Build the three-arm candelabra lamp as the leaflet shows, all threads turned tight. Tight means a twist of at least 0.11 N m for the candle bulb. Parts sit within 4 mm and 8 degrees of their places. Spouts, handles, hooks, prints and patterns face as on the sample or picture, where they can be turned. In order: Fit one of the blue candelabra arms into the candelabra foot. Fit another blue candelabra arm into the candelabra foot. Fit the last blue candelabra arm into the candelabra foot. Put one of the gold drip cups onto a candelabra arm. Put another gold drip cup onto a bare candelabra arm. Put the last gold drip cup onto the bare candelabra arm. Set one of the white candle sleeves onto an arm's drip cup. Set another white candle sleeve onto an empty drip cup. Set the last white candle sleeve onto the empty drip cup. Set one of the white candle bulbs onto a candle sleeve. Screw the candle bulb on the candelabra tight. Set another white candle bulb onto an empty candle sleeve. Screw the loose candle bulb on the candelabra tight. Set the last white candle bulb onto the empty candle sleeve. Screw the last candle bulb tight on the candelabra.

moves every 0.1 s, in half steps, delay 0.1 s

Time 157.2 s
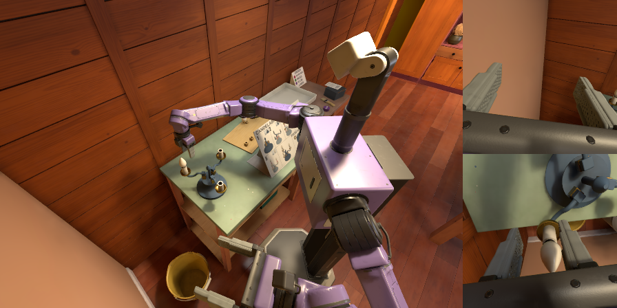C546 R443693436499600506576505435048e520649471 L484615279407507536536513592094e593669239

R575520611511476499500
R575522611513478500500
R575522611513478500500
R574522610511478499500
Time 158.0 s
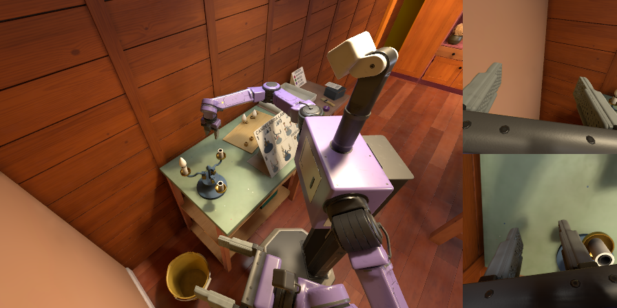C546 R469700476494598519591513460048e553647497 L484615279407507536536513592094e593669239

R575522608512478497500
R574520610512478497500
R572520608512478497500
R572522608512478497500
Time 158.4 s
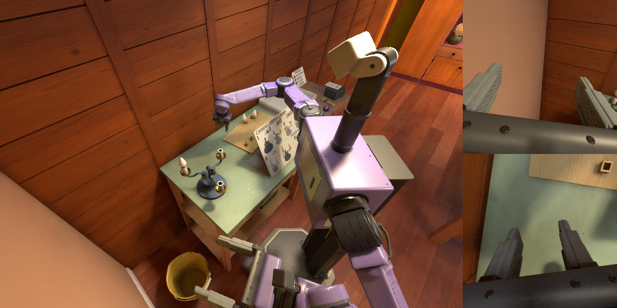C546 R483704496493596525596514474048e571645501 L484615279407507536536513592094e593669239

R572522608514478496500e586478502
R574520610514478496500e579472497
R574520610514480496500
R574520610514480496500
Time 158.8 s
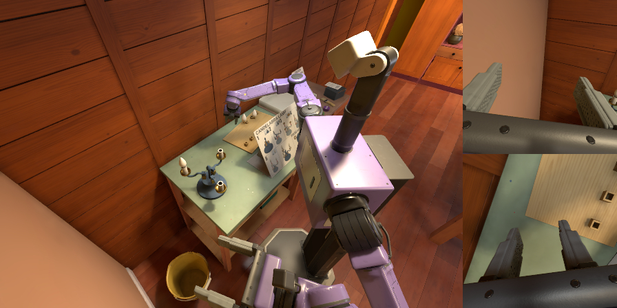C546 R496708516491594532599513489048e585640501 L484615279407507536536513592094e593668239

R572518608514480496500
R574520607514478496500
R574520607514480496500
R574520607514480496500e543482488
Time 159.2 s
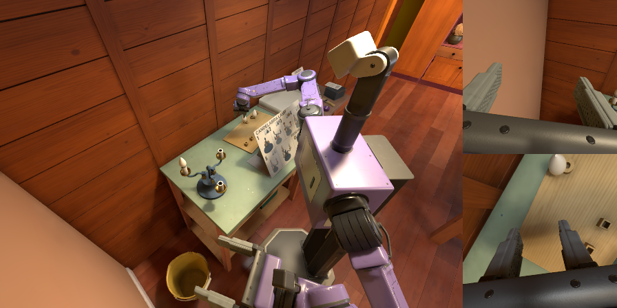C546 R509712535489592538599511504048e596637499 L484615279407507536536513592094e593668239

R572522608514480496500
R572524608515480494500
R571528607515480494500
R569532600513480493500
